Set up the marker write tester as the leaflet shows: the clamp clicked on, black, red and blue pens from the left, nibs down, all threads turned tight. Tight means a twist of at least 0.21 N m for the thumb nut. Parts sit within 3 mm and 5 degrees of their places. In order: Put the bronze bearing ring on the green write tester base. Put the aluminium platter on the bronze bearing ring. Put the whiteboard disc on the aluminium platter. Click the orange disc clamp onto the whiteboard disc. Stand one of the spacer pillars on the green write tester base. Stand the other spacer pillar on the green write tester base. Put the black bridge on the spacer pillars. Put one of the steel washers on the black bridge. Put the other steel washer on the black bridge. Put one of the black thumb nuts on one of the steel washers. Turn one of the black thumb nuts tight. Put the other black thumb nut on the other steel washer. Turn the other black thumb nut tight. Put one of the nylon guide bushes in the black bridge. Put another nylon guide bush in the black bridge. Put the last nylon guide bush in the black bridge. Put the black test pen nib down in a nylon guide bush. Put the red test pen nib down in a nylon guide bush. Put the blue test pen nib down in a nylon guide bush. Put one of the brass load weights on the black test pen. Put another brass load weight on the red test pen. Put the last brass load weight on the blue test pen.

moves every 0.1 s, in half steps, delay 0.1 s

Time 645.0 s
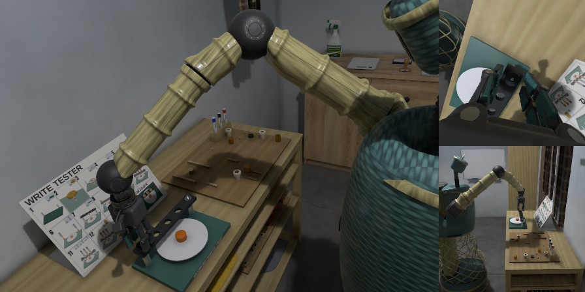C532 R422666402500600500406500533044e516543443

R540472577500486500500e544474569
R548484593498482499500e548478579
R551490598500480500500e549482581
R553496599501478498500e551486582
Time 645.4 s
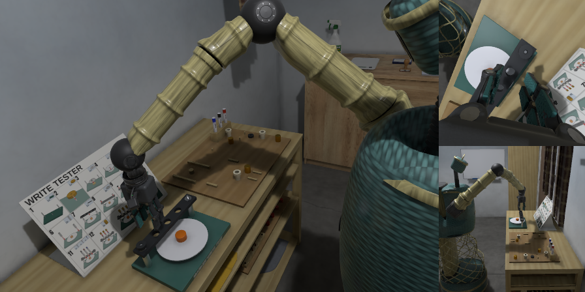C532 R430661416500600500403500524044e524539455

R553498599501478498500e551490580
R552502601501478498500e553496580
R553504599502476499500e554500578
R553506599502476499500e556504579
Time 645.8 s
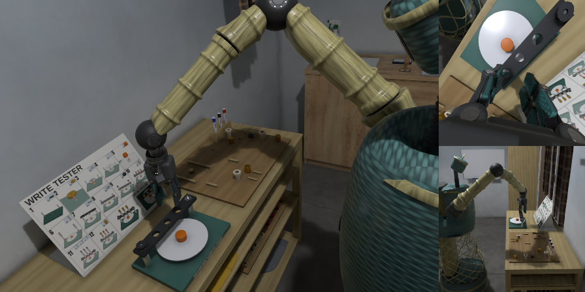C532 R441660438500600500400500508044e535537473

R553506599500474500500e558506577
R553508599500474500500e561510576
R553508599501474498500e562514572
R553510599501474498500e562518570
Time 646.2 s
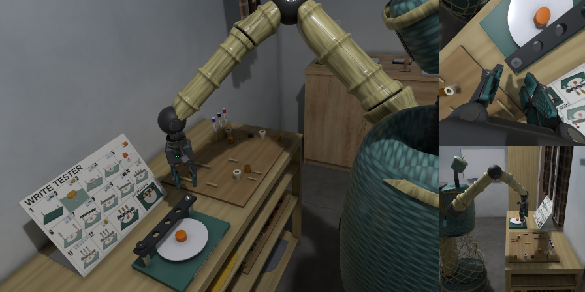C532 R453662459499600500401499488044e548538490

R553510599502474499500e565520569
R553512599502472501500e567522567
R551512598500472500500e566526563
R553512599501472498500e569528561
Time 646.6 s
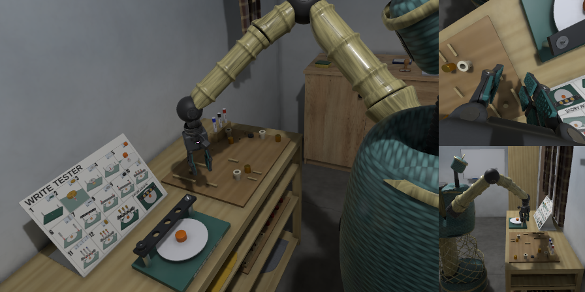C532 R465665484499600500406499465044e567544509

R553512597502474499500e568530557
R553512599502474501500e569532553
R553514599501472498500e568532549
R553514597501472498500e567534544
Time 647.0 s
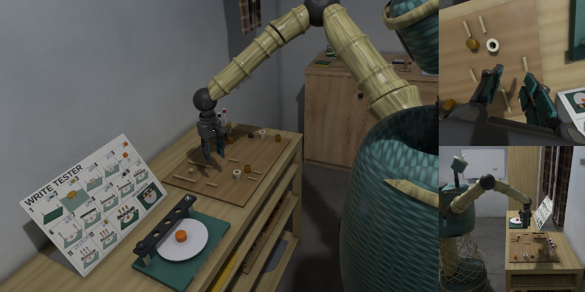C532 R477667505500600500415499447044e582551522

R553514599502474501500e567536543
R553514599502474501500e566538538
R551514596501474498500e563538535
R551516596501476498500e560538530
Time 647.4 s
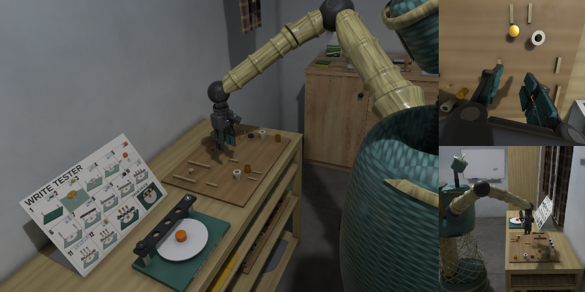C532 R488671527500600499428499430044e597560531

R551516596502476501500e559536528
R555518597502476501500e557538525
R553516597502478499500e552538522
R550518594502480499500e547538518
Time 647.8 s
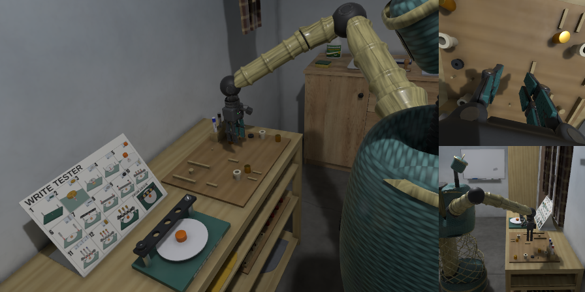C532 R500674548500600499442499419044e610569536

R548518591501480498500e543536517
R545518582500482500500e536532514
R539518570502486501500e528528511
R531516556502490499500e521522508
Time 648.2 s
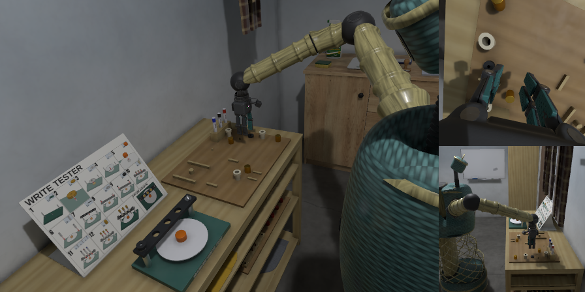C532 R510679567500600499454499411044e618576540

R524514543502492499500
R517514531
R509514519
R506510510
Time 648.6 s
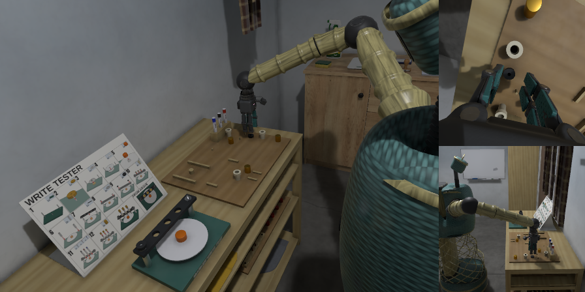C532 R515682576500600500459500409044e620579541

R501506504
hold
hold
R501498498
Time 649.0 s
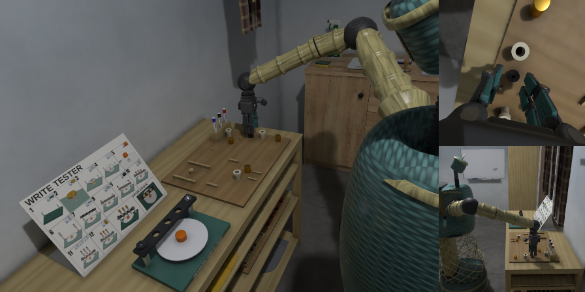C532 R515684577500600500459500409044e619579541

hold
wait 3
R499498496
hold
hold
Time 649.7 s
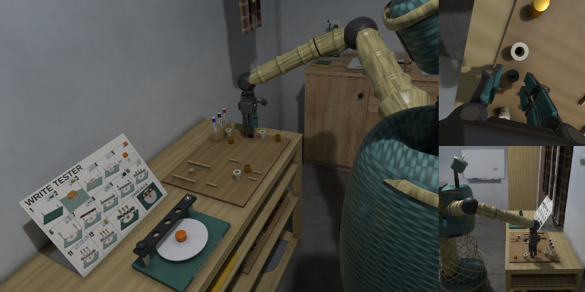C532 R515684577500600500459500409044e619579541

R500498500
hold
R499502498
R497510497
R497520497499502502500
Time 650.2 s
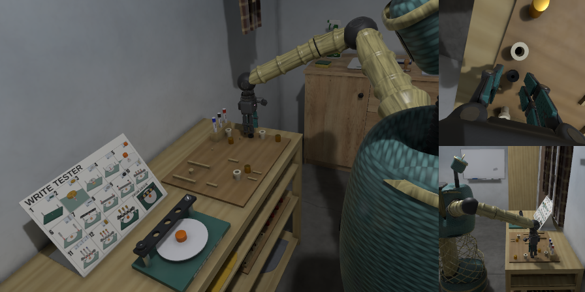C532 R515684577500600500459500409044e619579541

R496530499
R498532499
R499528498e495514505
R499518498e499512504
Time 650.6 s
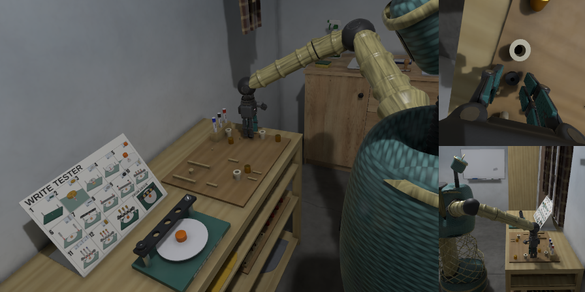C532 R514690577500600500458500409044e617582542

R501510498
hold
hold
hold
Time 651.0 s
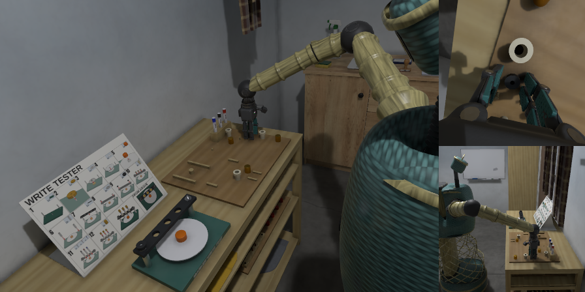C532 R514693577500600500458500409044e617583542

R500500500500500500460
R498500499500500500460
R499498498500500500460
R501498498500500500474
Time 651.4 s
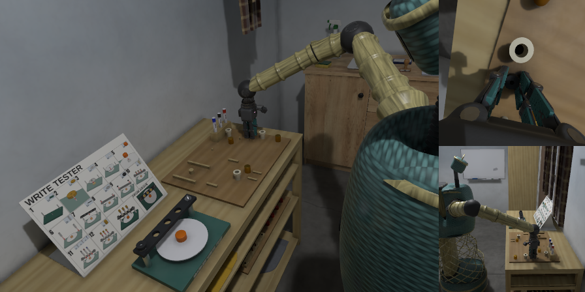C532 R514693577500600500458499409025e617583542

R501498498
hold
R499494498
R501486498
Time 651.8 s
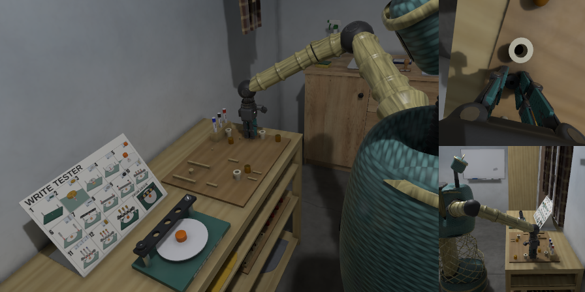C532 R514693577500600499458499409025e617583542

R498472493500498500500
R492460483500494500500
R482454466501484498500
R473456445501474498500e498480493
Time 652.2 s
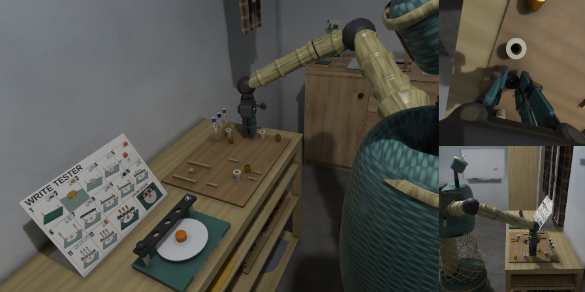C532 R513686574499600500461499408025e618580541

R466464431500468500500e491484496
R463470428500464500500e485482494
R463474428500462500500e479484492
R463476428500462500500e479484492
